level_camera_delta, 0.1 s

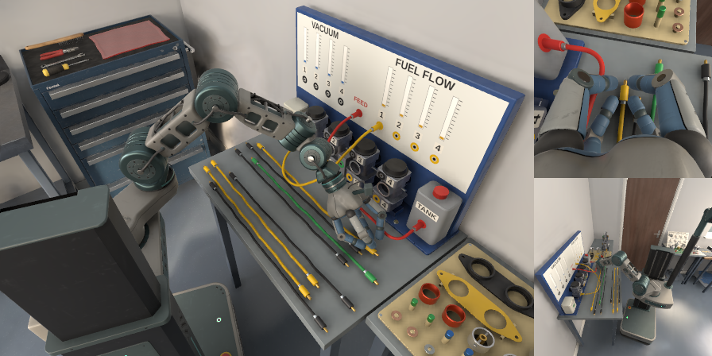R 215 757 538, 50 70 -51, -85 50 -15, 28, tips 0 -23 156, 24 0 158, 0 24 157, -24 0 158. Base. Camera 800, -5 70 72, 100 7 0

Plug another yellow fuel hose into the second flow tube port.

R506508496500491500501t500499500i500500500m500500500r501500500 B500500500
